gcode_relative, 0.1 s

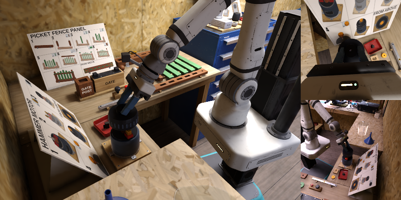R 531 13 208, 61 2 -80, 2 -100 0, 41. Camera 636 533 614, -29 -76 -58, -94 34 2

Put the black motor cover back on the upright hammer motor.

G91 G1 X-0.3 Y-0.1 Z-11.6 A0.0 B0.0 C0.0 S1.4
